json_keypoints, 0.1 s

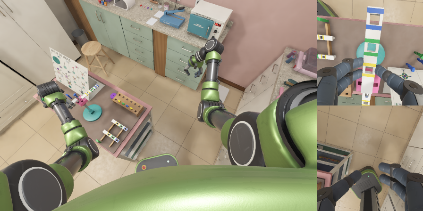R 616 -364 308, 0 -4 -100, -38 -92 4, 30, tips 0 -24 145, 12 23 147, -12 23 147. L 586 461 263, -2 -3 -100, 70 71 -3, 16, tips 0 15 144, 12 -18 146, -12 -18 146. Base. Camera 96 -14 1020, 43 -10 -90, -22 -98 0
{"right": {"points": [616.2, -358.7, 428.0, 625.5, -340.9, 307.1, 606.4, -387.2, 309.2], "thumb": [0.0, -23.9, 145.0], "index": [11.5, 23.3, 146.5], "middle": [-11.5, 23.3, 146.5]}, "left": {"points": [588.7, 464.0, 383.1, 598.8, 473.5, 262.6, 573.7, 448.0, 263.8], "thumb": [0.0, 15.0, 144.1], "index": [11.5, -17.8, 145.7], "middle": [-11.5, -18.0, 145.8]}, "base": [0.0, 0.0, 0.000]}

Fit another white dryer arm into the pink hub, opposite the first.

{"right": {"points": [616.1, -358.6, 428.1, 625.4, -340.9, 307.2, 606.3, -387.3, 309.4], "index": [11.5, 23.0, 146.4], "middle": [-11.5, 22.9, 146.4]}, "left": {"points": [588.6, 467.2, 376.3, 593.2, 470.7, 256.0, 578.5, 455.5, 256.8], "thumb": [0.0, -5.4, 134.8], "index": [11.5, 2.1, 137.5], "middle": [-11.5, 2.6, 137.1]}, "base": [0.1, -0.1, 0.000]}
